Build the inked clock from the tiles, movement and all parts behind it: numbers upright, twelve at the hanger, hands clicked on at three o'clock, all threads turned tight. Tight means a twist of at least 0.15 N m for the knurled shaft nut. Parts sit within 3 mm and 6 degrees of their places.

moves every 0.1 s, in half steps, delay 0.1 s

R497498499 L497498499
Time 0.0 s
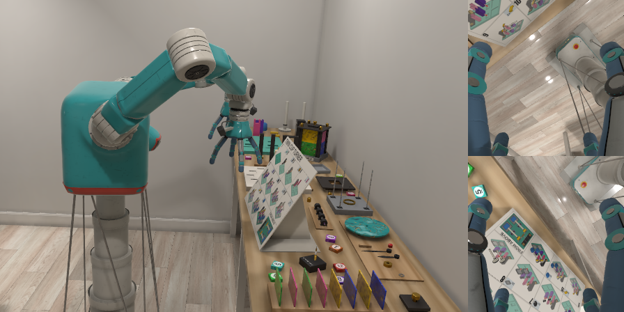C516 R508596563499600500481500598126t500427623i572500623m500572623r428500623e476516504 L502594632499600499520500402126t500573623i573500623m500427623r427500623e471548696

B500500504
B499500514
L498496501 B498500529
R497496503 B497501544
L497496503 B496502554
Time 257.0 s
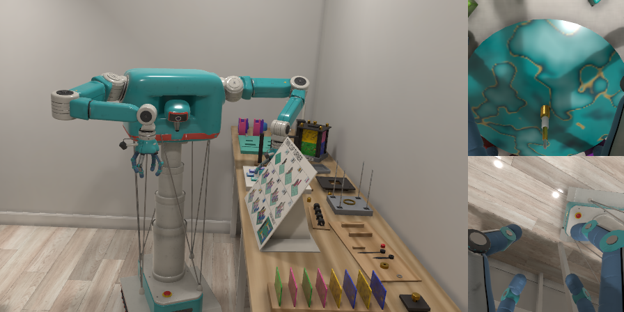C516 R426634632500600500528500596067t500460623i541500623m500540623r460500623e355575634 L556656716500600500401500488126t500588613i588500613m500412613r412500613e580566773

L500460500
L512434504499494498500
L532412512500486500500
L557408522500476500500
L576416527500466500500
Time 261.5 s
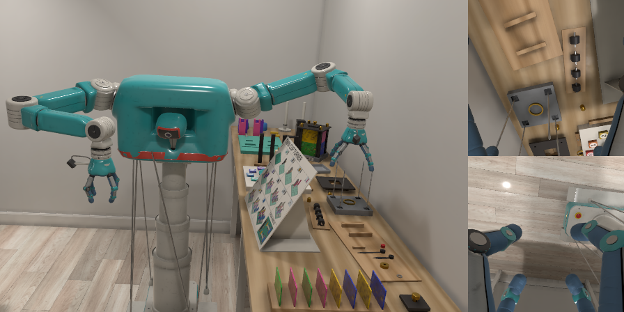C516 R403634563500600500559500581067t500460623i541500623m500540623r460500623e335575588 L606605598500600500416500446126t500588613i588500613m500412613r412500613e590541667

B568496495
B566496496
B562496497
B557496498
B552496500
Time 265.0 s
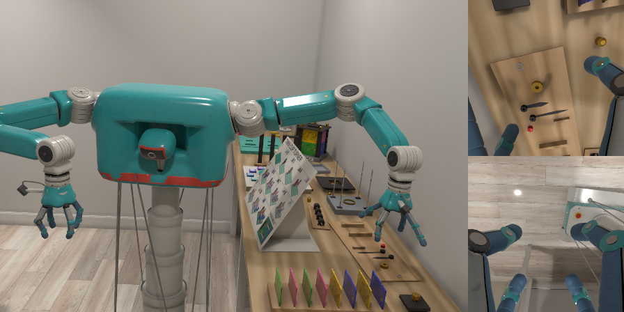C516 R394634510500600500566500575067t500460623i541500623m500540623r460500623e329575541 L620632525500600501425500434092t500555623i596500609m500450623r404500608e593553586

L551570498497482499500t500493500m500511496
L534548500497488499500t500492500m500512492
L515522501t500492500m500513489
Lt500492498m500512491
L501496502500500500500t500492496m500511495
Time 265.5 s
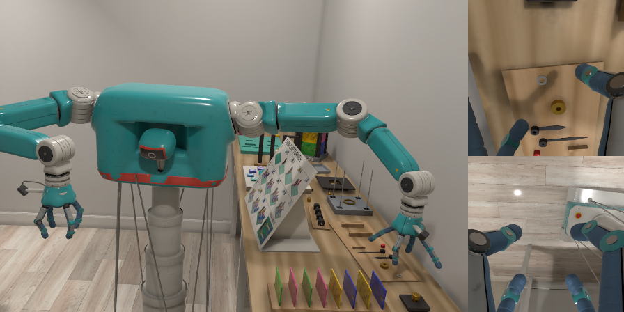C516 R394634510500600500566500575067t500460623i541500623m500540623r460500623e329575541 L628644525500600500432500427062t500544623i596500609m500468613r404500608e594561581

L501496502t500490492m500511498
Lt500488489m500506499
Lt500488492m500506500
Lt500491495
Lt500494499m500503500
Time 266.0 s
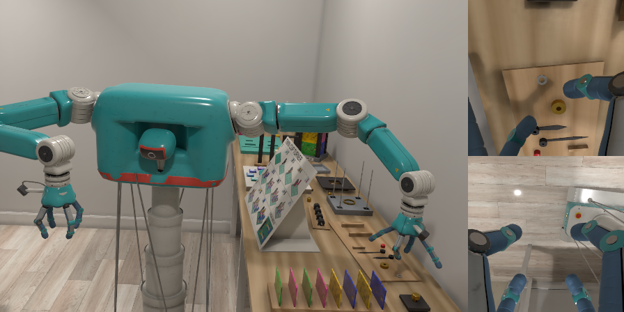C516 R394634510500600500566500575067t500460623i541500623m500540623r460500623e329575541 L628644525500600500432500427035t500527612i596500609m500479611r404500608e594561581

Lt500495500
L501502502t500495500
L501512502t500497499m500502499
L501522504t500494497i498500502m500507496r501500502
L503528503t500500499i501500500m500501499r499500500
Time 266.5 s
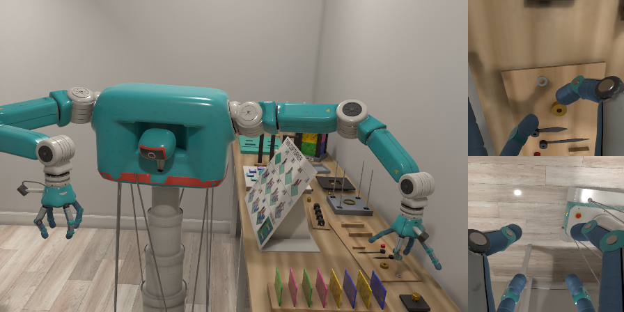C516 R394634510500600500566500575067t500460623i541500623m500540623r460500623e329575541 L628646525500600500432500427027t500521611i596500609m500481611r404500608e594562581

L503528503t500496498i498500502m500506497r502500502
L502526506t500501502i501500499m500497502r499500500
L502526506m500497502
L501528504i503500497
L501528504502500499500
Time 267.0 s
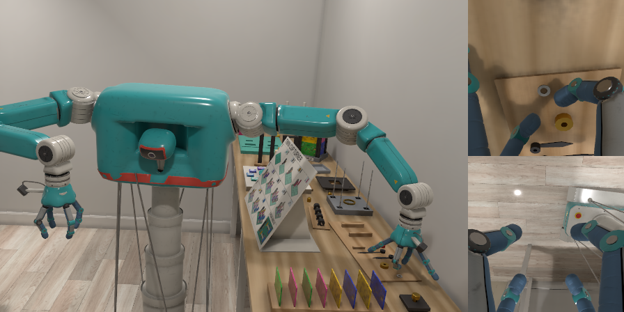C516 R394634510500600500566500575067t500460623i541500623m500540623r460500623e329575541 L629655526500600500432500427025t500520611i594500611m500482611r404500609e594568579

L501528504
L503526501
L501526502
L499520503
L499510503
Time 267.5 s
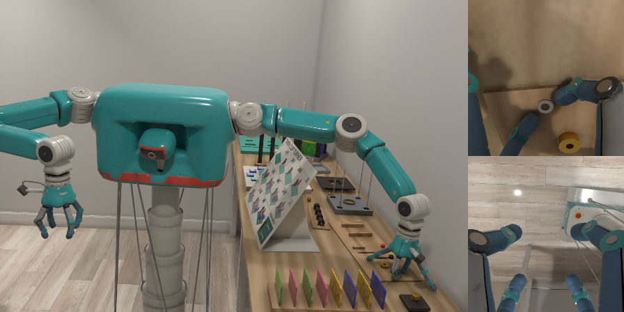C516 R394634510500600500566500575067t500460623i541500623m500540623r460500623e329575541 L629662526500600500432500427026t500520611i594500611m500481611r404500608e593573577

hold
hold
Lt500498500i502500498m500502500
Lt500495500m500504500
hold
Lt500496501m500504501
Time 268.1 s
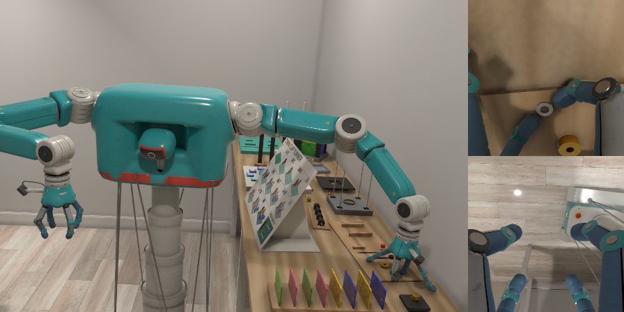C516 R394634510500600500566500575067t500460623i541500623m500540623r460500623e329575541 L629662526500600500432500427019t500516610i593500611m500484610r404500608e593573577

Lt500497501m500504501
Lt500497501m500504501
Lt500499501m500502501
Lt500499499i502500498m500503498r501500501
Lt500498498i499500501m500505497r505500504
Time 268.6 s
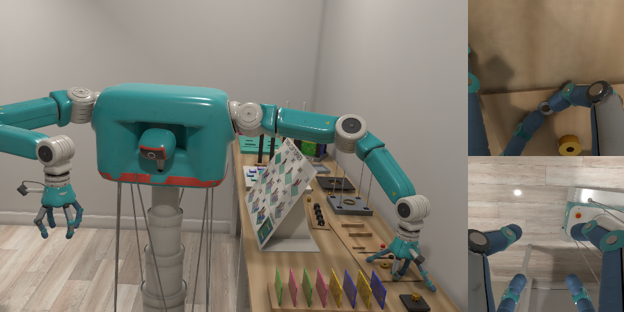C516 R394634510500600500566500575067t500460623i541500623m500540623r460500623e329575541 L629662526500600500432500427012t500512611i593500611m500487611r404500608e593573577

L501498502i497500503
L500490500i496500503r505500504
L500484500t500497499i496500503m500504498r505500504
L501480502i497500502r505500504
L501480502i496500503r506500504
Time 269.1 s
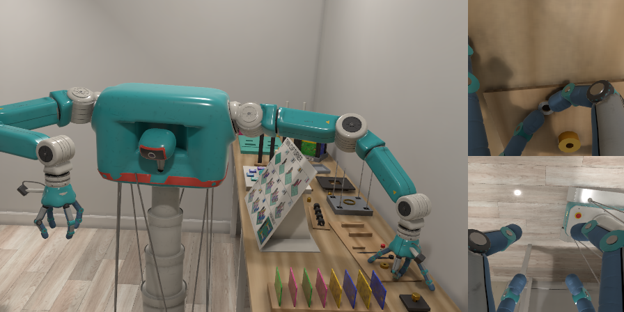C516 R394634510500600500566500575067t500460623i541500623m500540623r460500623e329575541 L629660526500600501432501427011t500512610i589500615m500488610r411500614e593571577

L500482500r506500504
L500486500i496500502m500505497r506500504
Li499500500r506500503
hold
Li497500501r504500502
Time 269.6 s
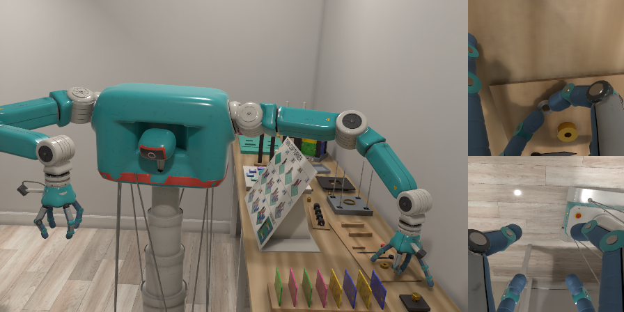C516 R394634510500600500566500575067t500460623i541500623m500540623r460500623e329575541 L629658526500600501432501427011t500512611i585500617m500488610r419500619e594570578

Lt500497498i495500503
L499480503
L496454501
L488422502500506500500
L475400503500514500500
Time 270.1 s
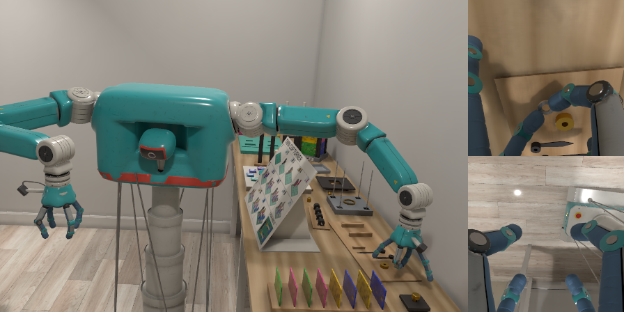C516 R394634510500600500566500575067t500460623i541500623m500540623r460500623e329575541 L628649526500600500431501428011t500512611i580500620m500488610r421500620e594564581

L457392505498524501500
L440396505498532501500
L432400506500536500500
L429404505501538502500
L427406505501538502500
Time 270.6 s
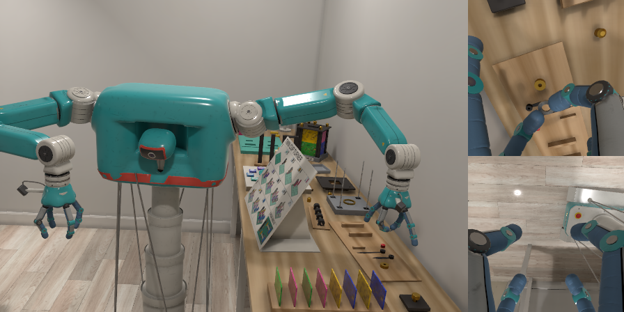C516 R394634510500600500566500575067t500460623i541500623m500540623r460500623e329575541 L612622527500600500413500451011t500512611i580500620m500488610r421500620e592546592

L430408507500538500500
L443422506500532500500
L456442503501524502500
L475468503501512502500
L492488501
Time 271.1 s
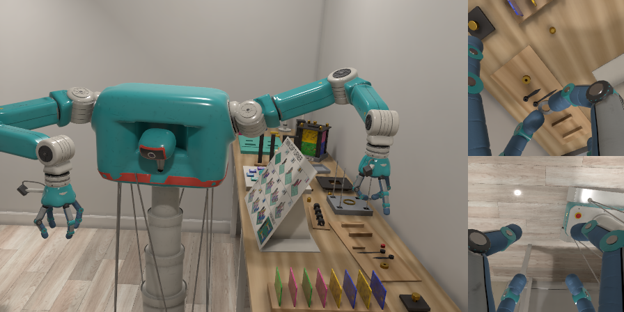C516 R394634510500600500566500575067t500460623i541500623m500540623r460500623e329575541 L599605528500600500403500474011t500512611i580500620m500488610r421500620e590539598

hold
hold
hold
B496500504
B488500513
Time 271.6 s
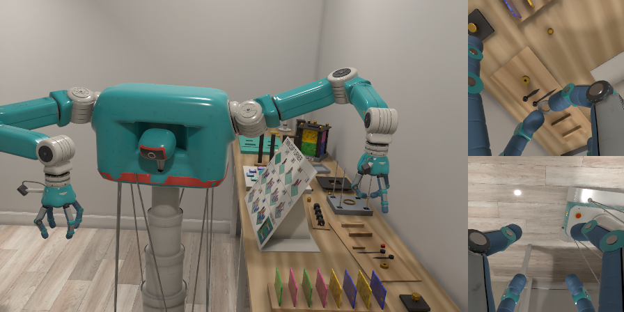C516 R394634510500600500566500575067t500460623i541500623m500540623r460500623e330575542 L598605528500600500403500474011t500512611i580500620m500488610r421500620e590539599

B478500526
L502494512 B468500537
R502496506 B459500547
L502496506 B451500559
L501498504 B445501569
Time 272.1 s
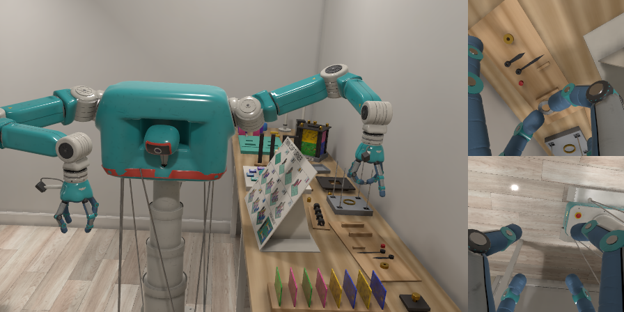C516 R405634523500600500556500583067t500460623i541500623m500540623r460500623e337575546 L606604567500600500407500462011t500512611i580500620m500488610r421500620e588539635

R500496500 B439501579
L499498503 B435501589
R501496502 L500496504 B432500598
R501498502 B432500603
Li499500500m500504498 B433501604
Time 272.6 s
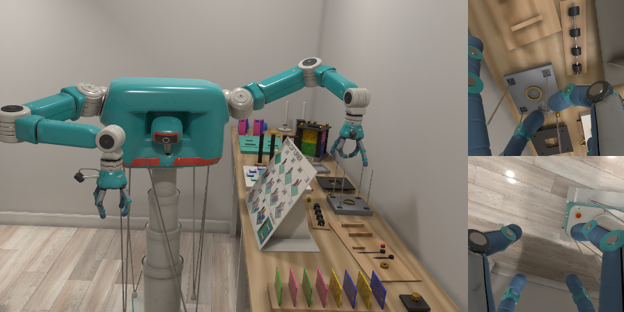C516 R422634550500600500535500594067t500460623i541500623m500540623r460500623e351575557 L607604640500600500419500442011t500512611i580500620m500488610r421500620e573538702

L500498500 B436502601
B440502599
B446502594
B453503586
B461503578
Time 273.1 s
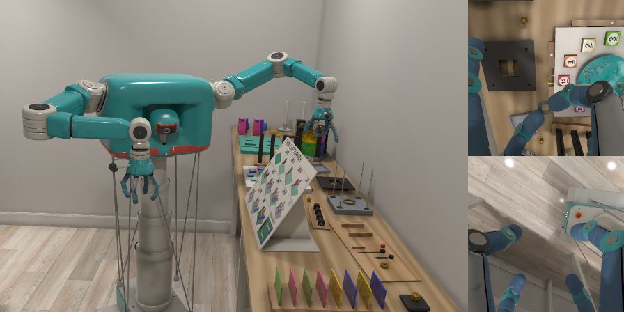C516 R434634576500600500514500599067t500460623i541500623m500540623r460500623e361575565 L595604703500600500433500426011t500512611i579500620m500488611r421500620e551538751

L500498496 B470503568
B480504556
L502498495 B490504541
R499498498 L502500495
L502500493
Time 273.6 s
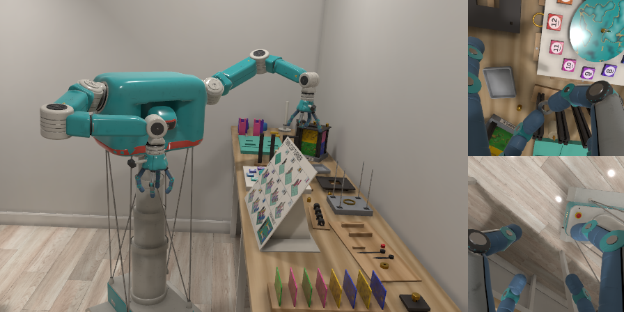C516 R443634588500600500500500600067t500460623i541500623m500540623r460500623e374575569 L585604737500600500444500417011t500512611i579500620m500488611r421500620e531539783

R497500497
L496496501
L497496503
hold
hold
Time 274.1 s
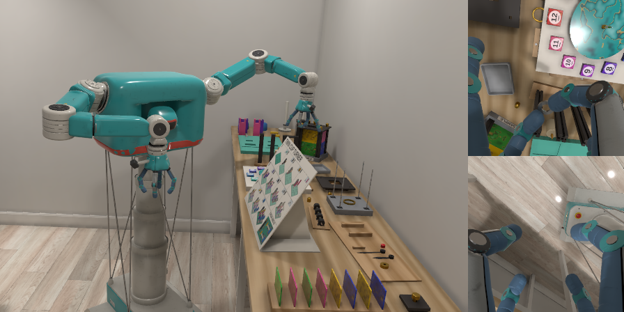C516 R443634588500600500499500600067t500460623i541500623m500540623r460500623e374575568 L584604737500600500445500417011t500512611i579500620m500488611r421500620e531539784

hold
hold
L484514491500510500500 B500500500
L466534476500522500500
L446556464500534500500
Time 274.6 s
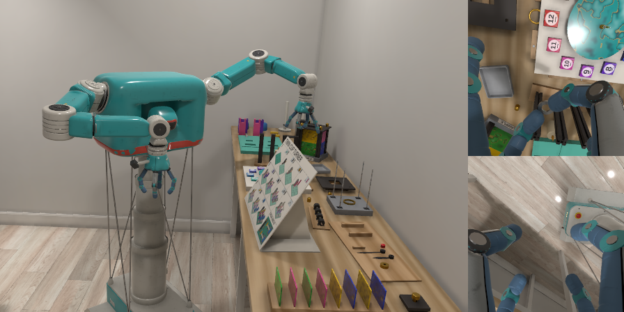C516 R443634588500600500499500600067t500460623i541500623m500540623r460500623e374575568 L582607736500600500441500420011t500512611i579500620m500488611r421500620e531539784

L434572454500542500500
L428580448498546501500
L425580447498548501500
L426582450500546500500
L434582454500540500500
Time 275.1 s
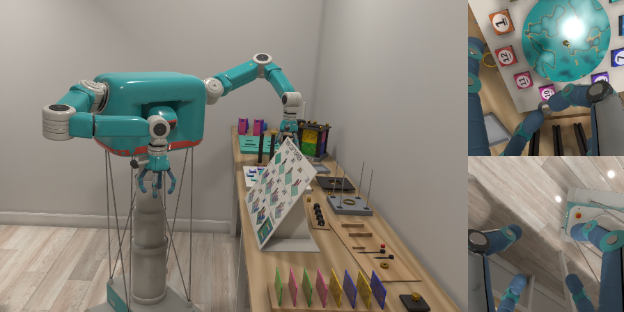C516 R443634588500600500499500600067t500460623i541500623m500540623r460500623e374575568 L562630721500600501412500453011t500512611i579500620m500488611r421500620e537546781

L457574469498526501500
L480558486498512501500
L493532498
L498508501499502498500
hold
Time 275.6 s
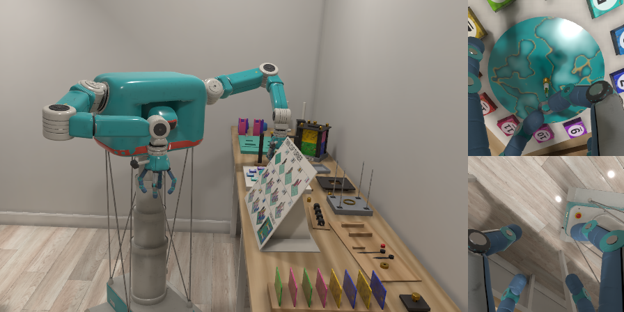C516 R444634588500600500499500600067t500460623i541500623m500540623r460500623e374575568 L557643717500600500406500465011t500512611i579500620m500488611r421500620e542554777

L501496502500500500500
hold
L498500501
L497510497
L494520496
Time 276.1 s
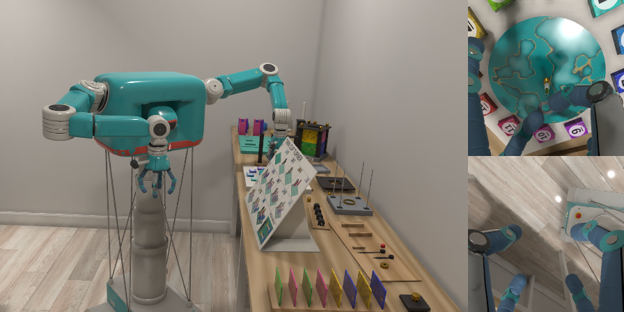C516 R444634588500600500499500600067t500460623i541500623m500540623r460500623e374575568 L556644716500600500406500465011t500512611i579500620m500488611r421500620e542555777

L497524497
L497526499
L498528501
L498528501
L500526500
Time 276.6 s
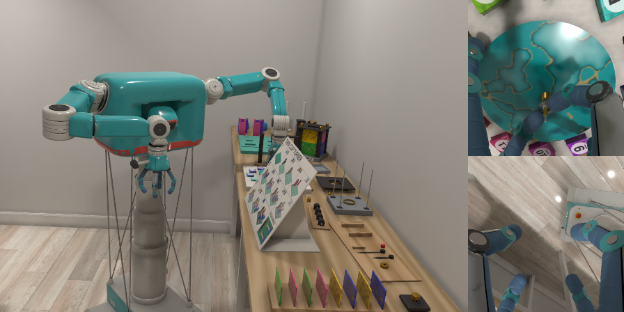C516 R444634588500600500499500600067t500460623i541500623m500540623r460500623e374575568 L556651716500600500406500465011t500512611i579500620m500488611r421500620e544559776

L500522500
L498514501
hold
Lm500505498
hold
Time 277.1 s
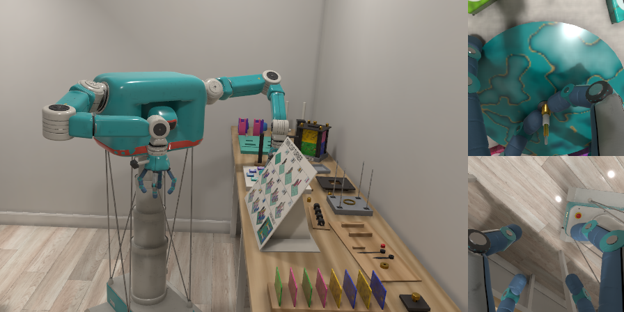C516 R444634588500600500499500600067t500460623i541500623m500540623r460500623e374575568 L556655716500600500406500465010t500512610i580500619m500488610r419500619e545562775

Lt500498499m500504498r501500501
Lt500499499i499500500m500501499
Lt500501500i500500501m500499500r501500500
Lt500502500i500500501m500497500r501500500
Lt500504500i499500500m500496500r501500500
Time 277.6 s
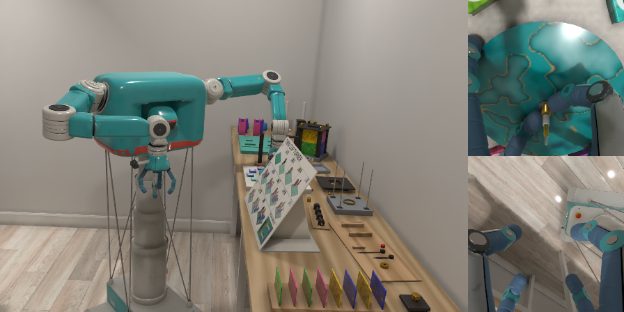C516 R444634588500600500499500600067t500460623i541500623m500540623r460500623e374575568 L556655716500600500406500465011t500512610i581500619m500488610r419500619e545562775

Lt500505500i499500500m500494500
Lt500512501i506500496m500487501r495500497
Lt500513501i511500493m500486501r489500493
Lt500512502i512500492m500487502r489500493
Lt500509502i510500493m500490502r491500494
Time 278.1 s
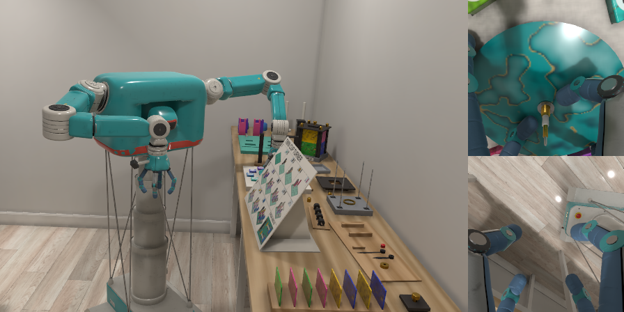C516 R444634588500600500499500600067t500460623i541500623m500540623r460500623e374575568 L556655716500600500406500465036t500525610i589500614m500476610r411500614e545562775

L501496502t500511503i507500494m500496501r493500494
L501478502t500504502i502500498m500504500r498500498
L501454502t500499501i497500502m500508498r504500503
L509422501500494500500i496500504m500508498
L522402501500488500500t500496499i497500503m500506498r505500504
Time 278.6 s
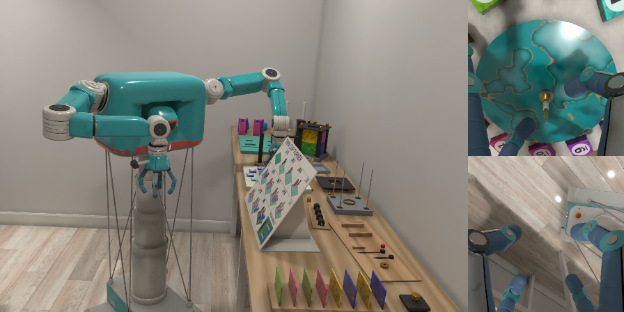C516 R444634588500600500499500600067t500460623i541500623m500540623r460500623e374575568 L557646716500600500407500463038t500530612i590500614m500478609r409500612e543556777

L540398500500478500500t500497499i506500494m500498502r495500496
L558404500500468500500t500497499m500497502
L568406499500462500500t500496499i504500496m500496502
L570408500500462500500t500497500
L568408500500462500500i502500498
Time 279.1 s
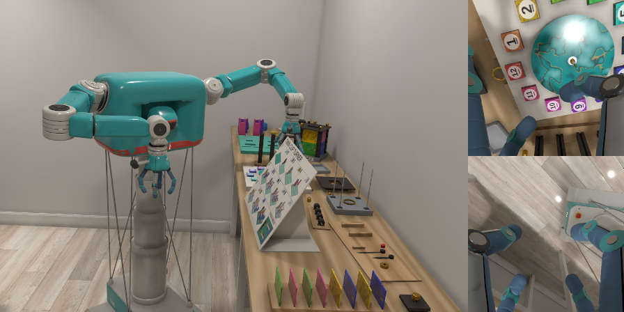C516 R444634588500600500499500600067t500460623i541500623m500540623r460500623e374575568 L572620716500600500421500439035t500525611i591500613m500477611r404500609e540548778

L564414500502462499500
L552430498502470499500
L536452500500480500500i504500497
L518474502500488500500
L504490500
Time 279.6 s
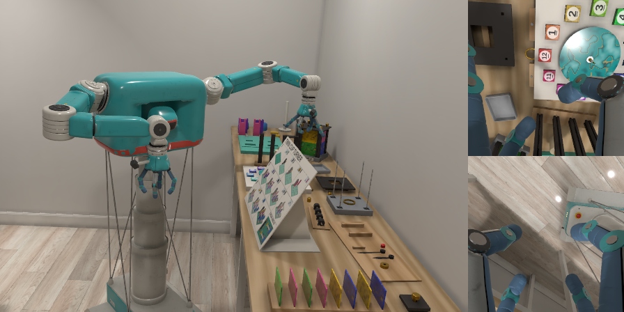C516 R444634588500600500499500600067t500460623i541500623m500540623r460500623e374575568 L583605715500600500438499422035t500524611i591500613m500476611r404500609e542550775

Li503500497
Li503500497
Li503500497
L499498503i502500498 B506500493
B517500482
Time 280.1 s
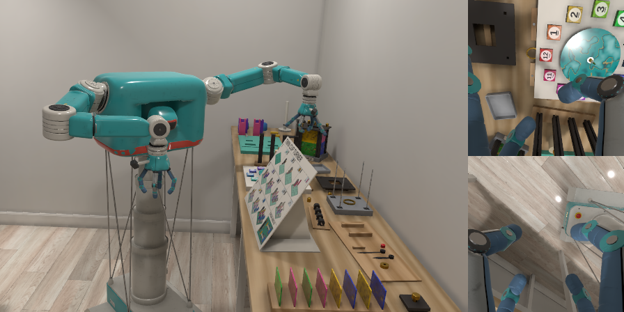C516 R444634588500600500499500600067t500460623i541500623m500540623r460500623e374575568 L584604715500600500438500421035t500524611i593500612m500476611r404500609e543550774

L502500495 B528499465
R502502493 Li502500498 B538498450
L500498494i502500498 B548497437
L501498497i502500498 B556495431
L500498496500502500500 B561493427
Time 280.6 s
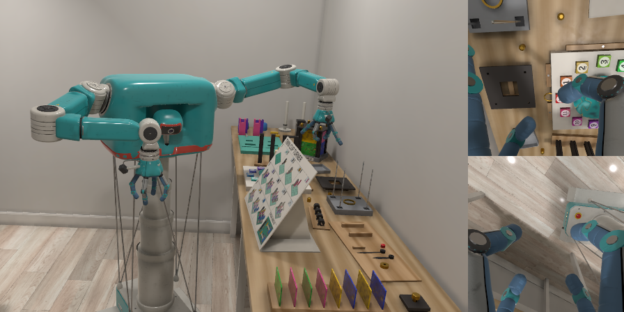C516 R438634567500600500517500599067t500460623i541500623m500540623r460500623e366575559 L598604668500600500426500433035t500524611i590500614m500476611r404500609e568550733

R499500496 B565492426
L499498498i504500497 B566490431
B565489442
B561488453
Li503500497 B556487460
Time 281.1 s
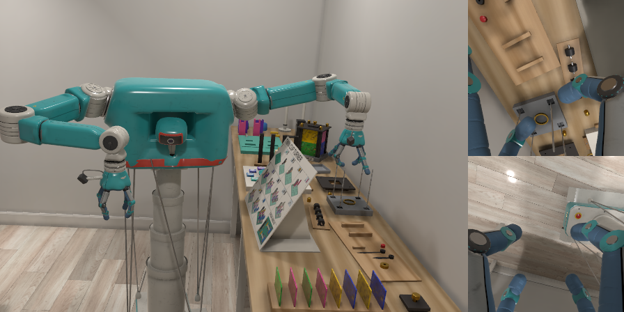C516 R420634540500600500543500590067t500460623i541500623m500540623r460500623e350575554 L602604592500600500410500457035t500524611i592500612m500476611r404500609e590550671

L499498503i503500497 B547486470
L498496505i503500497 B537485480
Li502500498 B525483493
R503494508 L502494512 B514482506
L502494510499498498500
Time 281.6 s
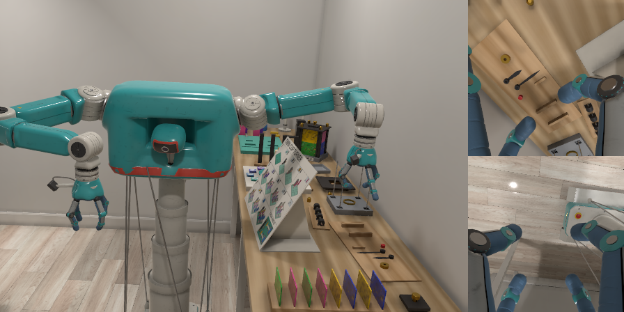C516 R408634523500600501557500582067t500460623i541500623m500540623r460500623e340575548 L596605546500600500404500472035t500524611i592500612m500476611r404500609e597550619

L501496508i504500496
L500496506498500501500
L497498499
R497500497
hold
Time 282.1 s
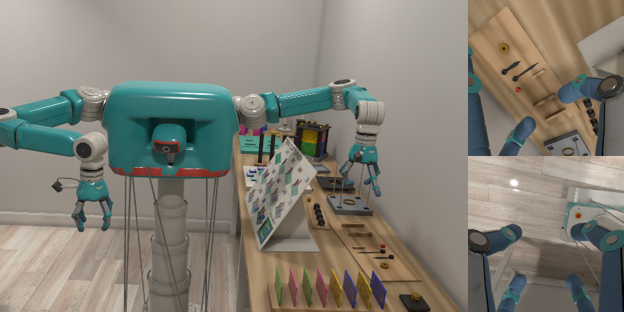C516 R412634522500600500554500584067t500460623i541500623m500540623r460500623e343575544 L598604552500600500405500468035t500524611i592500612m500476611r404500609e597550625

hold
R501496502 L501496502
hold
R501498502 L499498503
L500496504t500502502i503500498m500498502r501500501 B500500501
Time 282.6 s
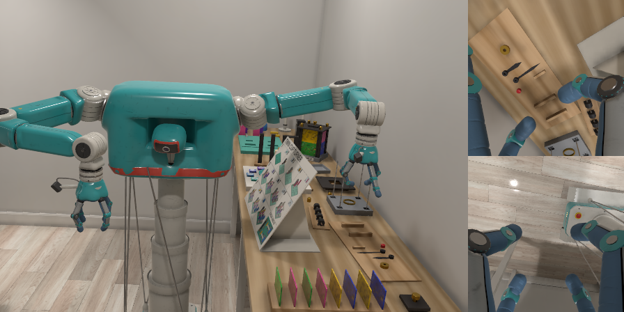C516 R411634522500600500555500584067t500460623i541500623m500540623r460500623e343575544 L598604552500600500405500469035t500524611i592500612m500476611r404500609e597550624

Lt500508506i498500501m500489508r506500504
Lt500528514i490500507m500472514r514500510
L501498502t500540511i482500510m500463511r519500512
R501496502 Lt500537505i483500509m500465505r517500510
Lt500524499i488500506r513500507
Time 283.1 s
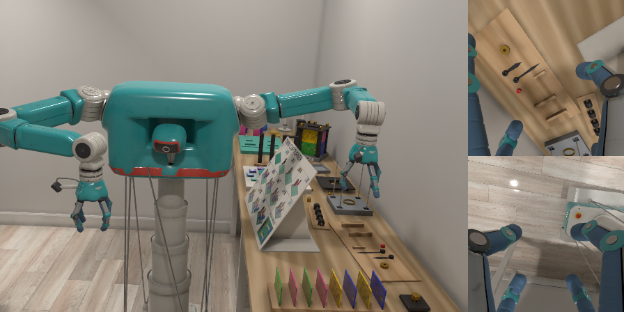C516 R411634522500600500555500584067t500460623i541500623m500540623r460500623e343575544 L598604552500600500405500469105t500561625i579500620m500442625r420500620e597550624

Lt500511498i494500503m500489499
L501498502t500505499m500492499
hold
L504506499500496500500t500492500i492500500m500507499r508500500
L514520491500490500500t500488500i488500500m500511500r512500500
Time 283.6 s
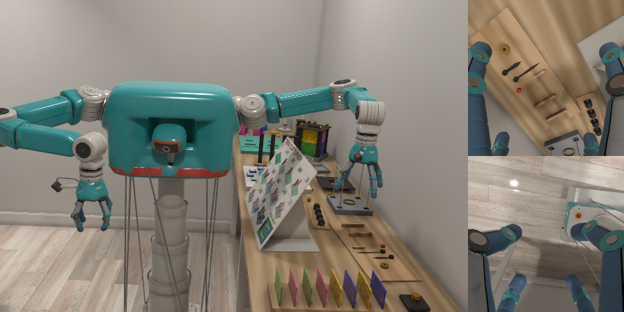C516 R411634522500600500555500584067t500460623i541500623m500540623r460500623e343575544 L599605552500600500405500468126t500571623i571500623m500429624r429500623e597550624

L525542482500482500500t500489500i488500500r511500500
L539562473500474500500t500492499i489500499m500510499r511500499
L550578467500468500500t500494500i489500500m500510500r511500500
L553584464500466500500t500495500i488500500m500510500r511500500
L552582462499466498500t500495500i488500500m500511500r512500500
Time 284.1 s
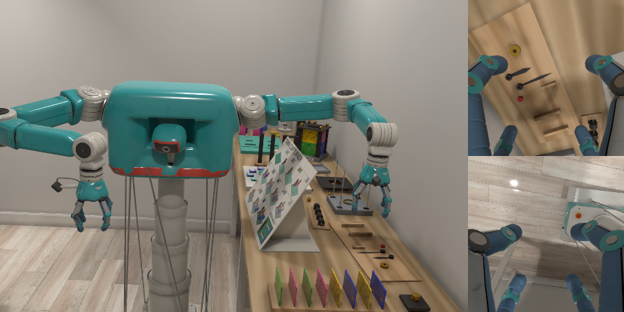C516 R411634522500600500554500584067t500460623i541500623m500540623r460500623e343575544 L608620546499600500414500448098t500557623i555500623m500445623r445500623e598558617

L550580462499468498500t500494500i488500500m500511500r512500500
L543572467499470498500t500493500i488500500m500511500r512500500
R499498503 L534554477499478498500t500492500i488500500m500512500r512500500
L522532485499486498500t500491500i488500500m500512500r512500500
L509512495t500491500i488500500m500512500r512500500
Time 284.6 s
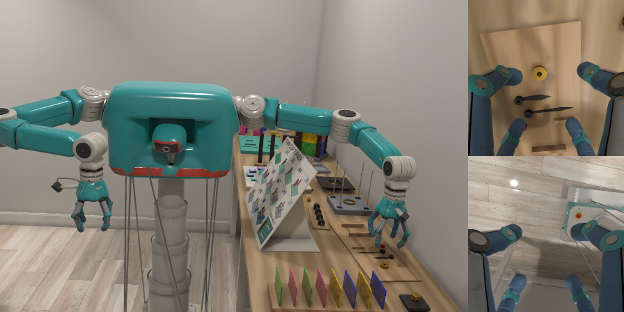C516 R411634522500600500554500584067t500460623i541500623m500540623r460500623e343575544 L621640537500600500431500427070t500546623i536500623m500462624r463500623e595573603

L500500500498498501500t500489500i488500500m500513500r512500500
Lt500488500i495500500m500506500r505500500
L501496502500500500500t500488500i495500500m500506500r506500500
Lt500488500i497500500m500504500
Lt500497499i492500498m500508498r508500498
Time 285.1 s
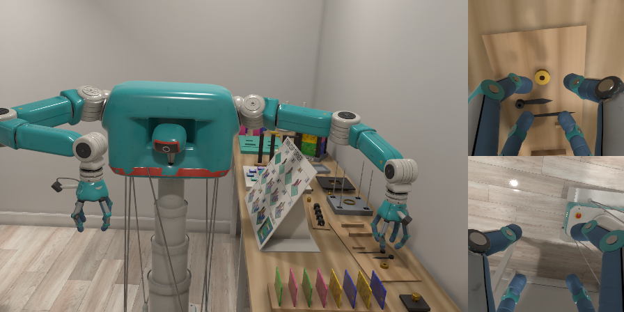C516 R411634522500600500554500584067t500460623i541500623m500540623r460500623e343575544 L621640537500600500432500427045t500531623i527500623m500473624r473500623e595574603

Lt500497500i498500500m500502500r502500500
Lt500497499i497500499m500504499r503500499
L500494500t500493499i494500498m500507498r506500498
Lt500499500i501500500m500500499r499500500
Lt500500501i503500501m500497501r497500501
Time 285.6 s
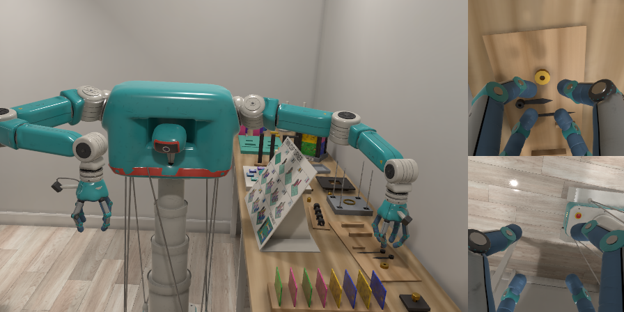C516 R411634522500600500554500584067t500460623i541500623m500540623r460500623e343575544 L621640536500600500432500427029t500523622i520500622m500481622r480500622e595574602

Lm500495501
hold
L499500503
L502518506500496500500
L503542509500492500500
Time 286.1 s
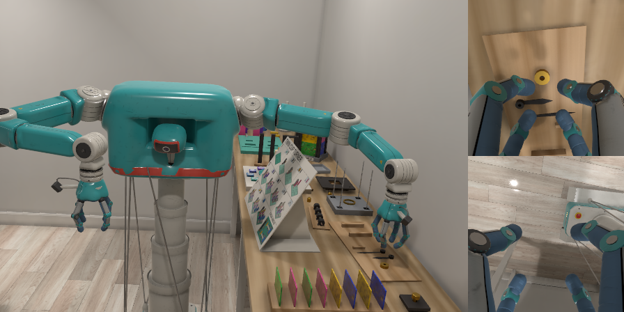C516 R411634522500600500554500584067t500460623i541500623m500540623r460500623e343575544 L621640537500600500432500426035t500525624i524500623m500476623r476500623e595574602

L504566511500490500500
L504578511500488500500
L503564508
L501542502
L501518502
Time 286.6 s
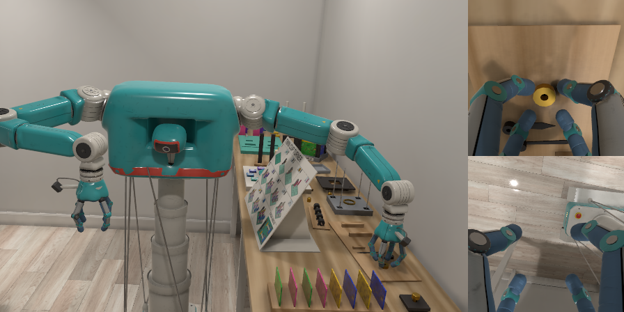C516 R411634522500600500554500584067t500460623i541500623m500540623r460500623e343575544 L622657539500600500438500421035t500525624i524500623m500476623r476500623e594582601

L501504502
hold
Lt500500499
Lt500495499i497500500m500503500r504500500
Lt500494500i495500500m500504500r505500500
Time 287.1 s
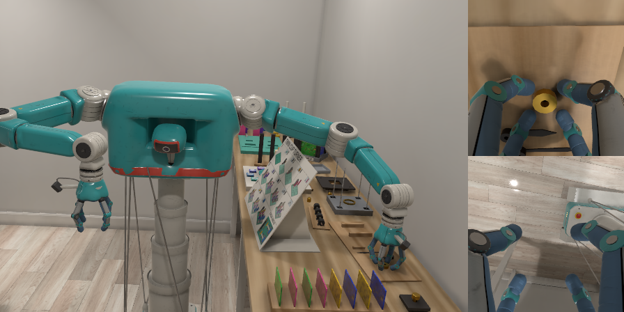C516 R411634522500600500554500584067t500460623i541500623m500540623r460500623e343575544 L622659539500600500438500421035t500524623i524500623m500476623r476500623e593583601

Lt500495500m500504500r505500500
Lt500496500i495500500m500505500r506500500
Lt500495500i495500500m500505500r505500500
Lt500495500i495500500m500505500r506500500
Lt500495500i494500500m500503500r506500500
